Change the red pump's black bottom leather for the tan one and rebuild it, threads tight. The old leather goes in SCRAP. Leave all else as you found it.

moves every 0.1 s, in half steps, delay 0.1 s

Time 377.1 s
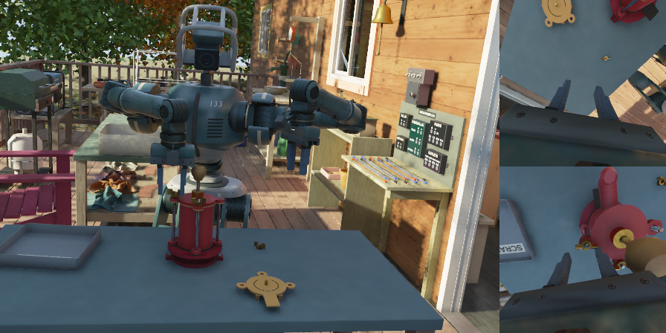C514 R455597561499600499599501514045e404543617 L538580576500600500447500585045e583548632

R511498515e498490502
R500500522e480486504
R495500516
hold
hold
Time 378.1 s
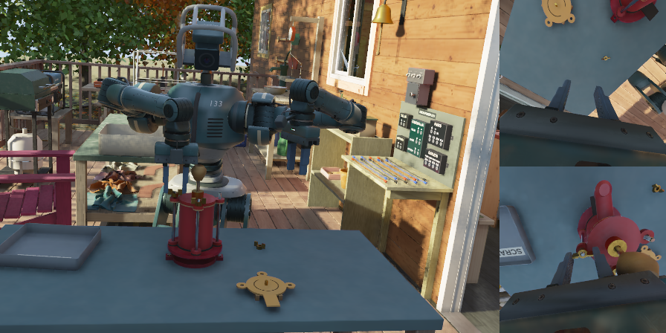C514 R457596565499600499599501514037e403541617 L538580577500600500447500585045e583548632

R500498498500488500490
R500498498500476500500
R500496498500472500500
R500496500500472500500
R500498500500472500500
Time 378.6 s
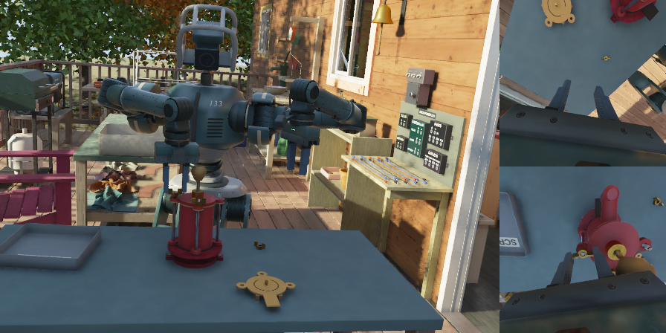C514 R457596565499600500595501531037e403541617 L538580577500600500447500585045e583548632

R500498500500472500500
R500498500500472500500
R500498500500472500500
R500498500500484500500
hold
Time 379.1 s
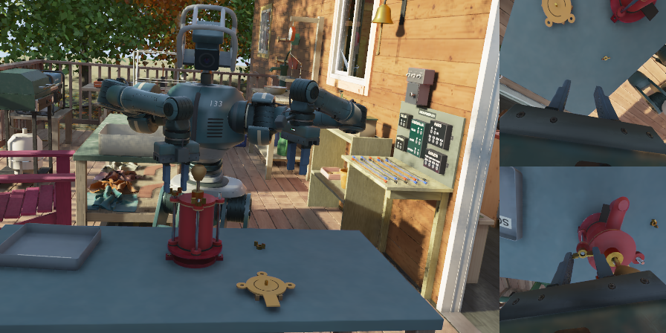C514 R457595565499600499584501554037e403542617 L538580576500600500447500585045e583548632

R500500500500500500500
hold
R500498500 L498500498500500500477
R500484500 L483500493
R498470500 L465500485
R490462497500510500500 L437502473
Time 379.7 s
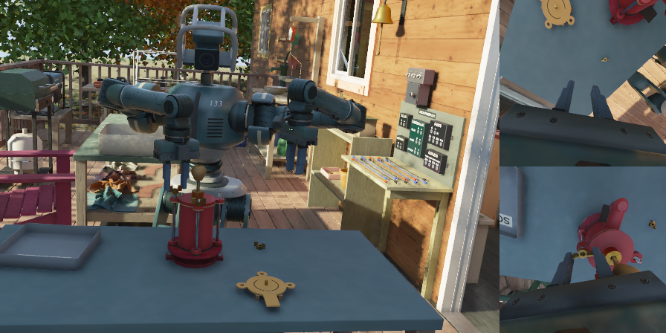C514 R457593565499600499584501554037e403541617 L536580575500600500446500584028e582548631

R481462494500520500500 L414504463
R473478492500528500500 L402506458
R469496493500534500500 L398504457
R469504493500536500500 L400504457e421480443
R469504491500536500500 L400504457
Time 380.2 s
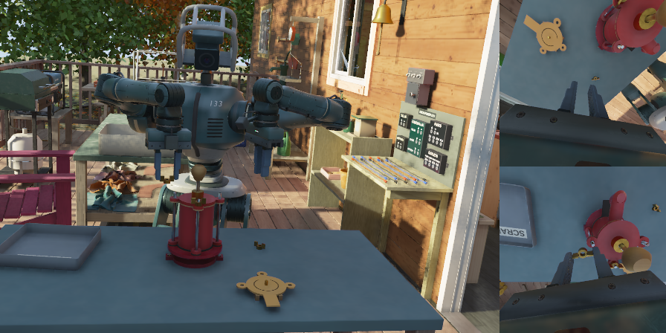C514 R451587563499600499594501533037e400538618 L511581565500600500447500585022e567544616

R467504491500536500500 L400504459
R467506491500536500500 L398504459
R467506491500536500500 L400504459
R467504491500536500500 L408504460
R469504493500534500500e482494506 L431504470
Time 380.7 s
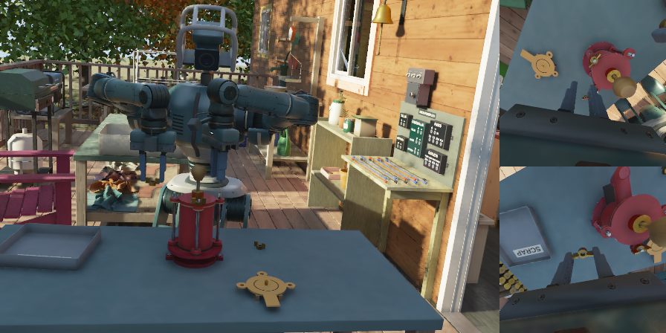C514 R441589561499600499600501498037e395538619 L484582553500600500446500584022e541541603

R469506493500534500500e482494506 L456502480
R469508493500536500500 L479500490
R469516491500536500500
R467532491500536500500
R469550493500534500500
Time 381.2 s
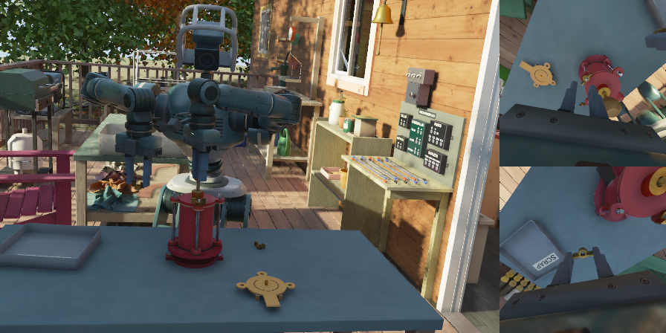C514 R433592558500600499594500465037e390538620 L475583549500600499447500585022e528541600

R475574494500528500500
R482592496500520500500
R490602497500510500500
R496604498500504500500
R500604500
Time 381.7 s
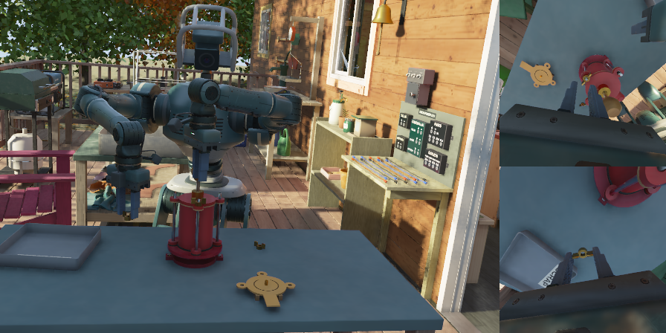C514 R427615557500600500585500447037e385548618 L475583549500600499447500584022e529541600

R500602500
R500590500e514542495
R500574500
R502550502
R500528500 L500500500
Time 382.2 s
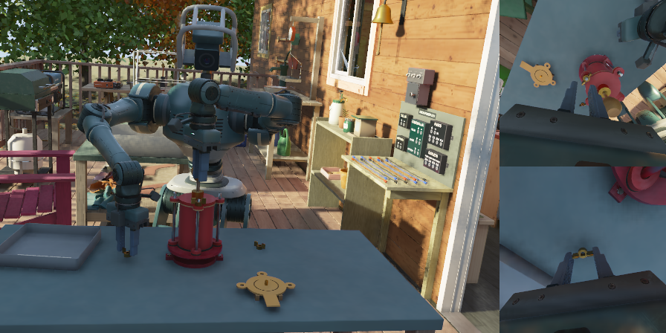C514 R428640557500600500585500447037e388561617 L475583549500600499447500584022e529541600

R500512500
hold
hold
R500504500500500500510 L499516506
R500504500500500500508 L499532514
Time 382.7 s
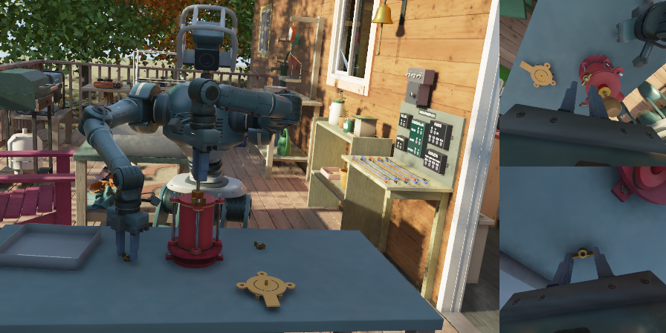C514 R428642557499600500585500447038e388563617 L475583549500600499447501584022e529541600

L499552514
L499564510
R500488500 L500556504
R500476500 L500536502500492502500
R500458500 L500516500500456500500
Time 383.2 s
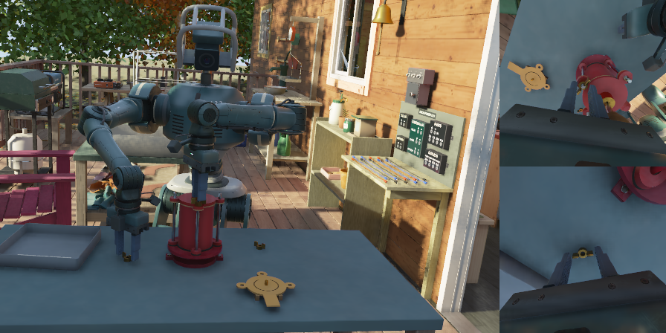C514 R428640557499600500585500447045e388563617 L475597552500600499446500584022e533547599

R500446500 L500504500500420500500
R498452500 L500498500500404500500
R500470500 L500498498500400500500e498486502
R500486500 L500498498500398500500
L500498500500404500500
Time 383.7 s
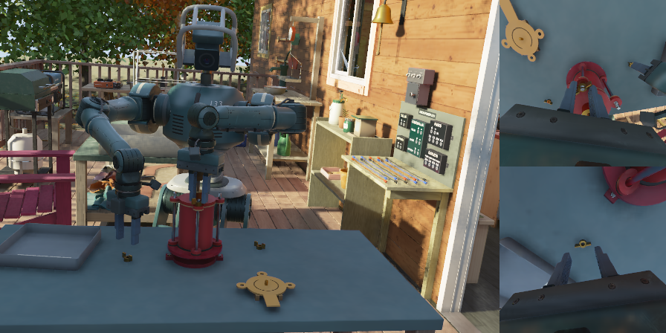C514 R427630557499600499585500447045e386557617 L475598552500600500402500522022e533547600

L502500500500440500500
L500500500500478500500
hold
hold
L500500500500502500523
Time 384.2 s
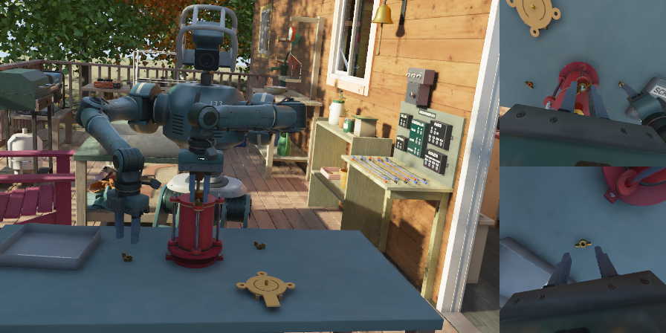C514 R427629557499600499585500447045e386557617 L475598552499600499401499485022e533546600

hold
hold
hold
L502500500
L508500497
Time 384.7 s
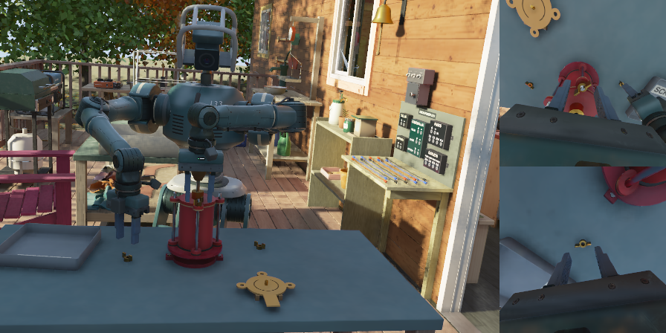C514 R427630557499600499585500447045e386557617 L475598552499600499401499486045e533546600

L513500493
L514500481
L518500472
L530500477
L545500490
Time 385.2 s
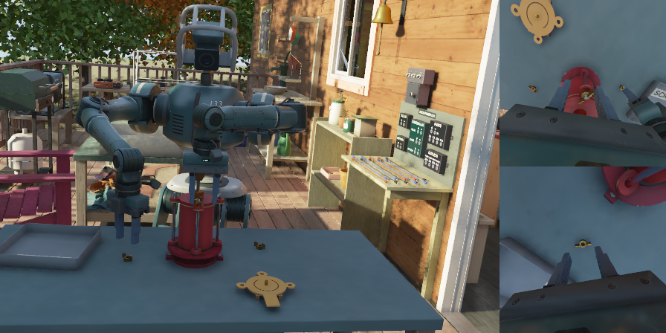C514 R427630557500600499585500447045e386557617 L479598548499600500401499486045e533546600

L546500518
L534500541
L507500556
L483498556
L461498538
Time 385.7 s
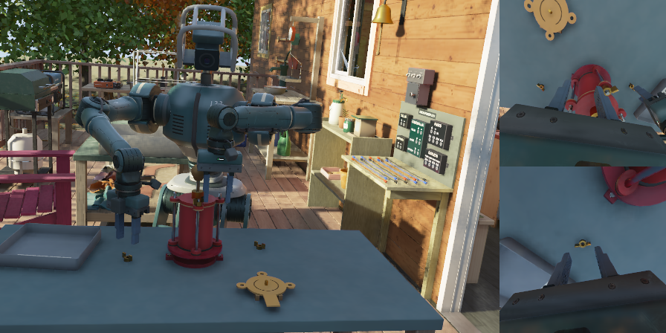C514 R428630557499600500585500447045e386557617 L486598556499600499401499485045e544546603

L453498510
L456500480
L470500454
L495500444
L521500444
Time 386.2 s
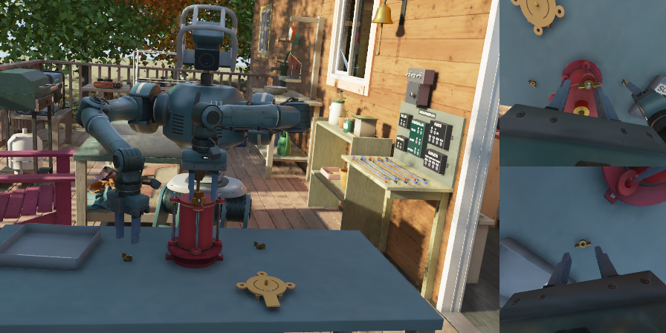C514 R427629557499600499585500447045e386557617 L477598553500600500401500486045e536546600

L539500466
L548500496
L540500527
L526500548
L499500556
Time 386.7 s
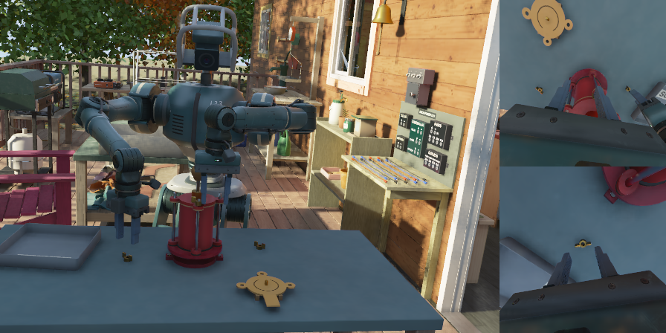C514 R427630557499600500585500447045e386557617 L486598551499600499401499485045e540547601

L474498552
L458498528
L452498498
L461500469
L478500450
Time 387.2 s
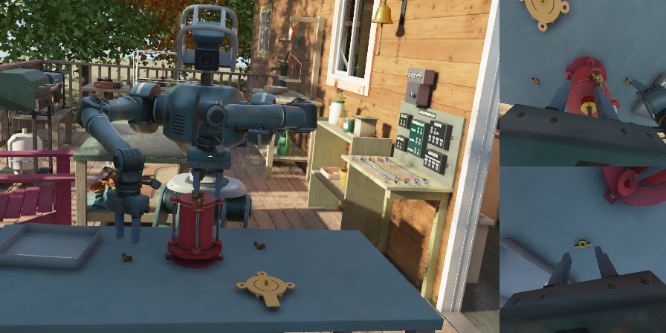C514 R428630557499600500585500447045e386557617 L478597557500600499401499485045e541546602

L505500443
L530500451
L544502478
L549500506
L535500535e552488516
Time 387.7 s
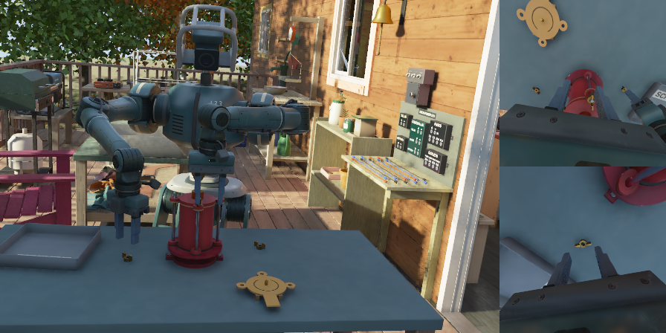C514 R427630557500600499585500447045e386557617 L483597547499600500401499486045e535547600

L517500555e548488516
L489500557
L466500545
R500500500 L453498516
L453498492
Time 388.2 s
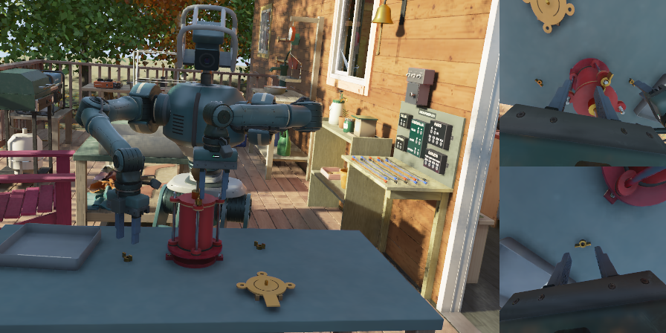C514 R428629557499600499585500447045e386557617 L482597559499600499401499485045e544545603

L468500483
L486500481
L489500487
L483500493
L489500487
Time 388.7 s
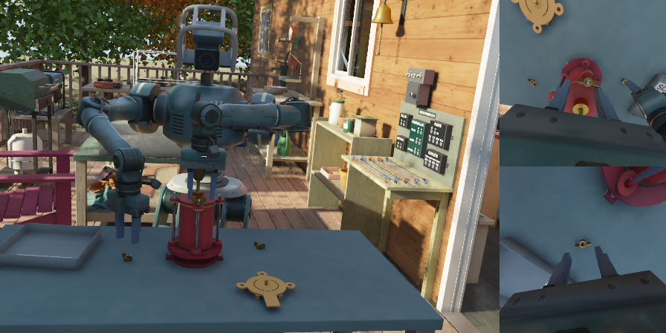C514 R428629557499600499585500447045e386557617 L475597555499600500401499486045e536545600

L500498476
L504500482
hold
L500500500
L500500500500500500460
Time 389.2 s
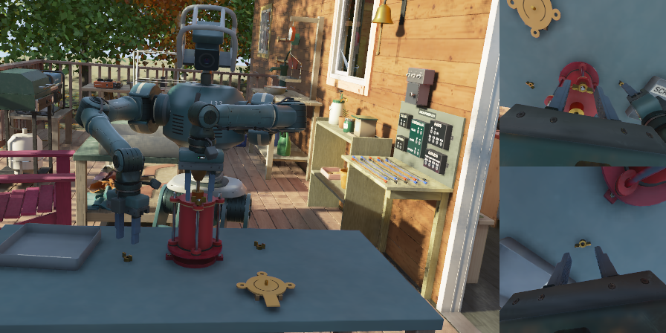C514 R428629557499600499585500447045e386557617 L475597552499600500401499486045e533546600

L500500500500500500460
L500500500500500500460
hold
L500500502500498500500
L500498502500488500500
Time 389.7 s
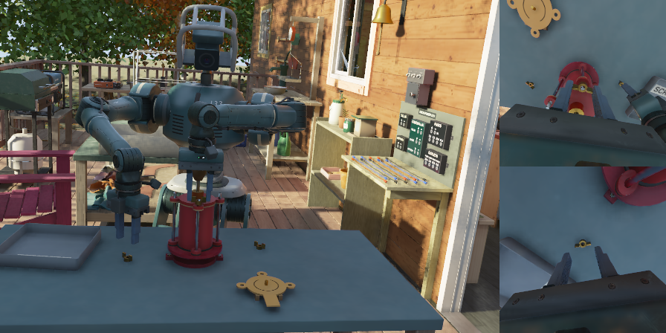C514 R428629557499600499585500447045e386557617 L475597552499600499401499485037e533546600

L500498500500476500500
L500496500500472500500
L500498500500472500500
L500498500500472500500
L500498500500472500500
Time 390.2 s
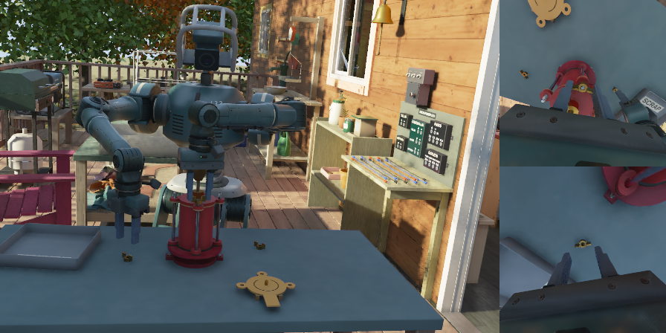C514 R428629557499600500585500447045e386557617 L475597552499600499407499463037e533545600

L500496500500472500500
L500498500500474500500
L500500500500484500500
L500500500
hold
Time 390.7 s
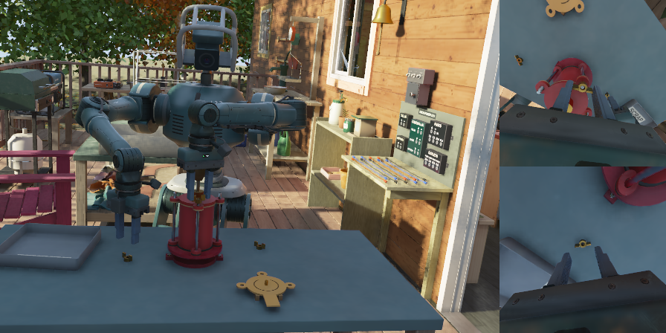C514 R428629557499600499585500447045e386557617 L475596552499600499416499445037e533545600

hold
R502496502497506494540 L500484500
R505490506497512486540 L502468500
R507482509496518480540 L512460503500508500500
R509480511496522476540 L524462504500520500500
R511478511496522472535 L537478505500528500500
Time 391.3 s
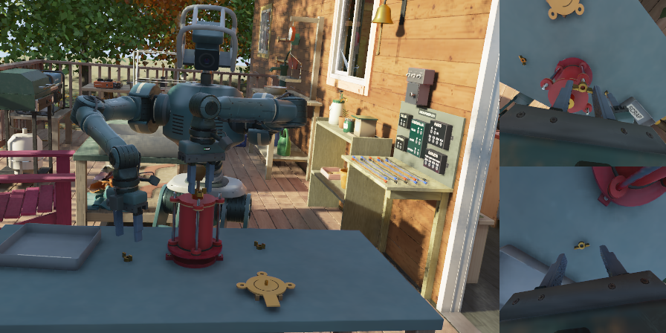C514 R428628558508600497580492440067e381556619 L476591552499600499415499447037e534542601

R511478511498522472500 L541496506500534500500
R509478511500524472500 L545504506500536498500
R509478511499524470500 L547506506500536498500
R511476511499522470500 L547504506502536500500
R509476511502520472500 L545504508502536500500
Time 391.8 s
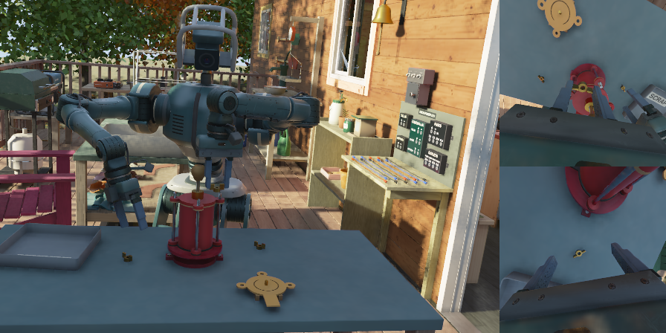C514 R431621561533594490560471425102e367556625 L487588554500600499403499476037e543542603

R509476511503520470500 L545506506500536500500
R509478511505520469500 L545506506500536500500
R511480513505520469500 L545504506500536500500
R511480513506520471500 L545504506500536500500
R511482511508518471500e476510520 L545508506500536500500
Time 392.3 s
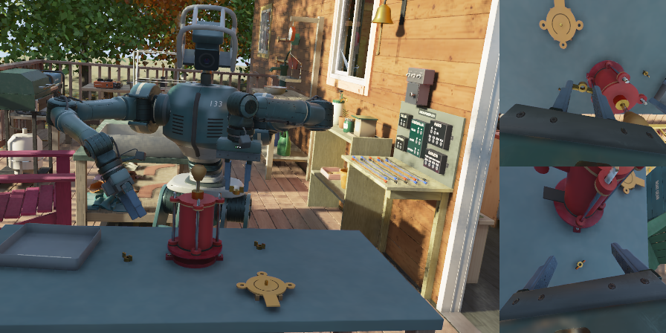C514 R434615565556581484534460415102e357560632 L500590556500600499401500511037e554544607

R513486511509518469500e478516520 L545516508500536500500e536504521
R515490511511518469500 L545532506500536500500
R515492513511518471500 L543548506500534500500
R517496511511516471500 L537574505500528500500
R519500510513516471500 L524592502500520500500
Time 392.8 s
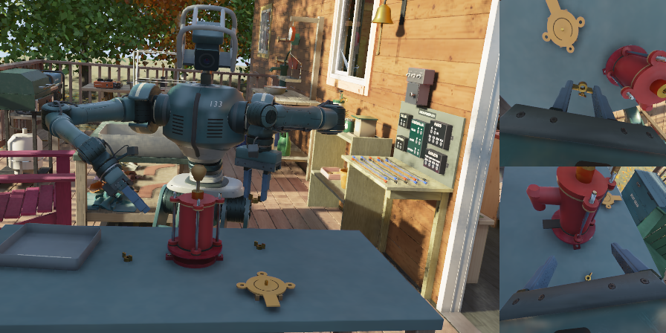C514 R438612568573564479506462408102e351566638 L512597558500600499410500544037e564548612

R519504510515516471500 L512602501500510500500
R519506512517514470500 L504604502
R521508510517512470500 L502604500
R521512510518512472500 L500602500
R523516512518512472500 L500590500
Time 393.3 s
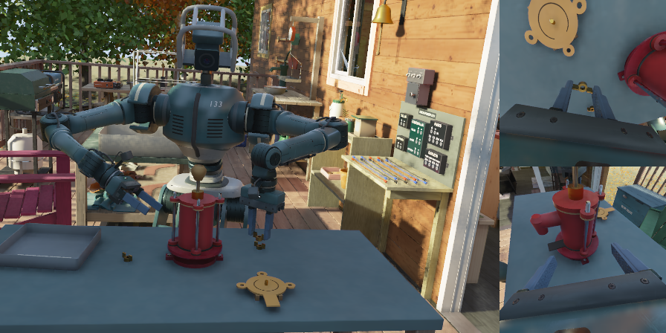C514 R443613571586545476484478404102e349576642 L516625558500600500415500552037e566559613

R523516512518510472500 L500574500e489524493
R521512508516508477500 L498552500
R514508505513506483500 L500530500
L500512500
R502502502502500498500
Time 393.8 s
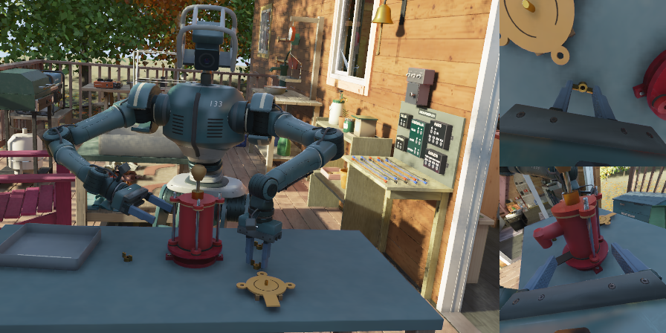C514 R449616573592529474473498404102e351587645 L516642558500600499415500552037e564566612

hold
hold
R516504495 L500502500500502500513
R533508489 L500498500
R553512485 L500484500500500500500
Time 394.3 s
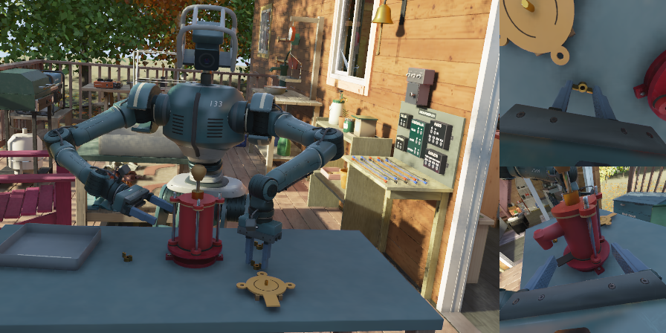C514 R451617573592528474473500404102e352588644 L516643558500600499415500553043e564566612

R569516482 L500462500
R574518479 L500432500
R569516480500500500500 L500406500500502500500
R557510483 L500394500500504500500
R545502486 L500392500500506500500
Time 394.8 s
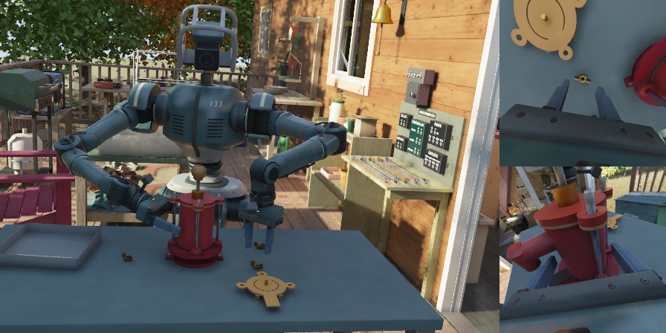C514 R468621568593528474473500404102e365591634 L516629558500600499415500553050e566561613

R527494492 L500392500500506500500
R510488497 L496392502500506500500e496452502
L486392503498506500500
R500492500500500498460 L472396504496506502500
R500492500500500498460 L453406510495504507500
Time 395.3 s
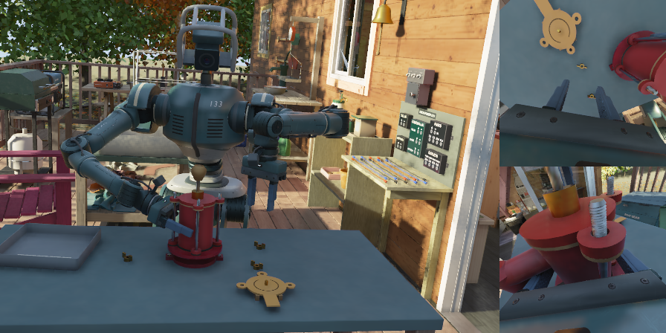C514 R475620566592528474473499404102e370591631 L514598558499600498418500558050e566549614

R500494498502500500460 L433418512491502509500
R500494498502500500490 L417436515487502509500
R500494498502500500490 L405450518483502512508
R500494498502500500490 L399458517483500514500
L397464517483500514500
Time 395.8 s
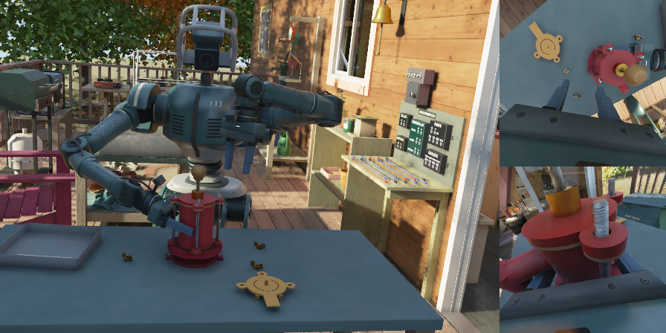C514 R475620567593528474474498404094e370592631 L495578562491599487420500560050e559541611

L403486519485500511500e463482485
L417516515487500511500
L451552508491500507500
L482578504
L498568502500500502500
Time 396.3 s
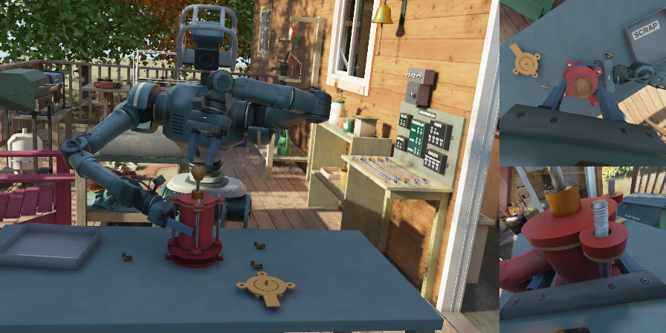C514 R475620566593528474474498403094e370592631 L472578566482595475420500560058e550539607

L502544502
L502518500
hold
L500500500
L500500500500500500460
